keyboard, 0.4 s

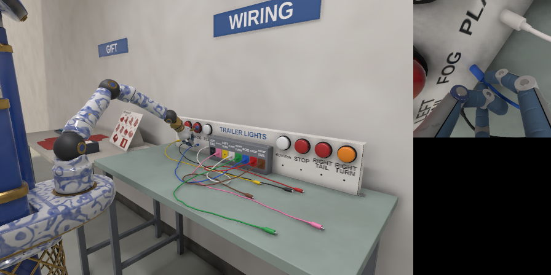R -77 368 1445, 48 73 49, -52 68 -52, 18, tips 0 26 111, 12 6 144, -10 6 144. Base. Camera 426, 0 22 98, 100 1 0

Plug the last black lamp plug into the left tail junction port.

> s1 z10 index -5 -3 2 middle 4 -2 2
